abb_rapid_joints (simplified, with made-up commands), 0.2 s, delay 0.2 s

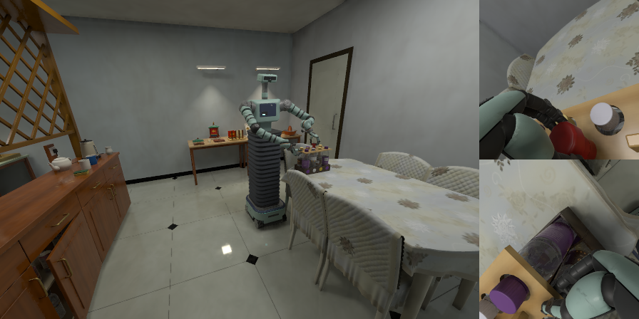R joints 52 10 -75 53 124 -38 116, 445 150 210, 0 100 0, 0 0 -100, 2, tips 13 31 105, 18 45 106, 4 46 105. L joints 28 53 -44 112 54 -106 119, 447 288 267, 0 0 -100, -84 -54 0, 35, tips 13 -15 105, 20 -62 105, 5 -63 105. Torso joints 449. Base. Camera 1753 -873 675, -90 29 -31, 32 95 -4
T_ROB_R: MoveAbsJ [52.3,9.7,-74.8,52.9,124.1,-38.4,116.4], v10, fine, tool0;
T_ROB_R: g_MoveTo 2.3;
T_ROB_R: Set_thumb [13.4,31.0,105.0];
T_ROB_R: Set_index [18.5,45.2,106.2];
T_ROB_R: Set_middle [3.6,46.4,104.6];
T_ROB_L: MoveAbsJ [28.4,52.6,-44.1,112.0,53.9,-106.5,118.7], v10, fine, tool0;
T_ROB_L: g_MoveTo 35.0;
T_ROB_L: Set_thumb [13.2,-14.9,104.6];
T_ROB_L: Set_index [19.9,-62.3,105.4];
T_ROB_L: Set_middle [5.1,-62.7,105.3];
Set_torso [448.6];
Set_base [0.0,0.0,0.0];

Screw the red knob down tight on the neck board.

T_ROB_R: MoveAbsJ [52.1,9.6,-74.5,52.4,124.3,-38.7,115.9], v10, fine, tool0;
T_ROB_R: g_MoveTo 0.0;
T_ROB_R: Set_thumb [17.9,58.3,92.4];
T_ROB_R: Set_index [15.5,24.5,96.1];
T_ROB_R: Set_middle [4.1,38.7,100.2];
T_ROB_L: MoveAbsJ [30.6,68.7,-51.2,109.7,58.0,-53.0,53.6], v400, fine, tool0;
T_ROB_L: g_MoveTo 19.2;
T_ROB_L: Set_thumb [13.7,-34.6,99.5];
T_ROB_L: Set_index [18.7,-52.5,103.3];
T_ROB_L: Set_middle [5.0,-53.7,103.2];
Set_torso [449.8];
Set_base [0.0,-0.2,0.0];
